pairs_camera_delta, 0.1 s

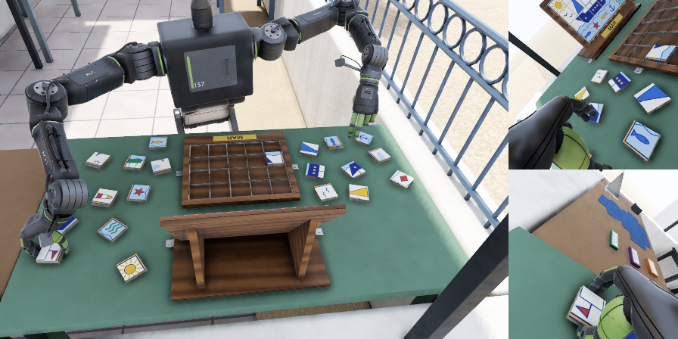R -514 203 896, -3 72 69, -100 -2 -3, 51, tips 15 13 124, 24 79 125, 6 79 125, -10 42 56, -22 42 51. L 328 -145 1168, -3 71 71, 24 -68 69, 79, tips 15 0 124, 24 -94 126, 6 -94 125, -10 -40 66, -22 -39 59. Base. Camera 793, 3 -72 -70

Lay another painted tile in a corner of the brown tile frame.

R: position x=+0 y=-1 z=+0 rotation rx=+0.2 ry=+0.0 rz=+0.0 grip=-15 thumb thumb_x=+1 thumb_y=+16 thumb_z=-2 index index_x=-1 index_y=-8 index_z=-1 middle middle_x=+0 middle_y=-8 middle_z=-2 ring ring_x=+0 ring_y=+0 ring_z=+0 little little_x=+1 little_y=+0 little_z=+0 | L: position x=-2 y=+2 z=+0 rotation rx=-0.1 ry=+0.0 rz=+0.6 grip=+1 thumb thumb_x=+0 thumb_y=+0 thumb_z=+0 index index_x=+0 index_y=+0 index_z=+0 middle middle_x=+0 middle_y=+0 middle_z=+0 ring ring_x=+0 ring_y=+0 ring_z=+0 little little_x=+0 little_y=+0 little_z=+0 | base forward=+0 left=+0 turn_left=+0.0
